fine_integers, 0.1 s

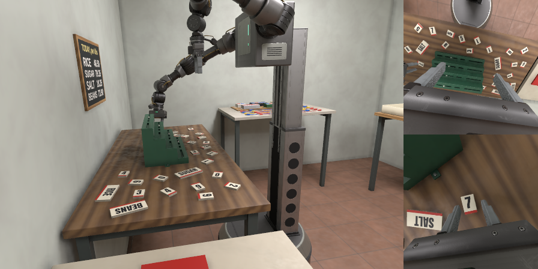R 622 -308 55, 11 33 -94, 96 -30 1, 47. L 380 78 414, 0 0 -100, 0 100 0, 110. Base. Camera 520 1291 419, -11 -96 -25, -99 13 -4
62160,-30756,5474,-23367,-17268,-4309,4719,37975,7797,41437,17,-31414,7,11000,0,0,0

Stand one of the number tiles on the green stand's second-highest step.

61559,-30462,4055,-23215,-17380,-4073,4719,37973,7735,41460,15,-31416,5,11000,0,0,-1
